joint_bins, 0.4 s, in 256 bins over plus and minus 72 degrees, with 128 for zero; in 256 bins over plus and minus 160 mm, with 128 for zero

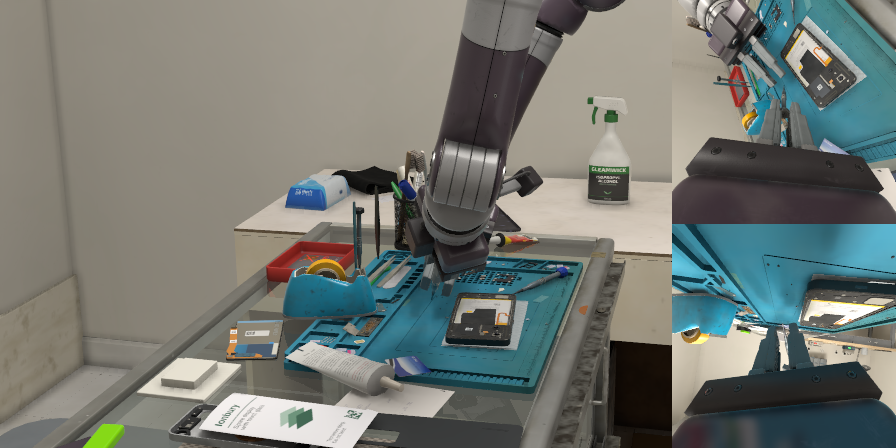R joints -19 48 66 40 93 49 -167, 451 129 50, 5 82 -57, -95 -14 -28, 16. L joints 33 37 47 83 69 54 -61, 422 227 103, 29 -71 -64, -45 49 -75, 14. Torso joints 922. Base. Camera 121 1414 486, 33 -91 -26, -94 -33 -3

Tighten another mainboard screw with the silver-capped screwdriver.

128 128 128 128 128 128 128 45 128 129 128 128 128 128 129 0 128 128 128 128
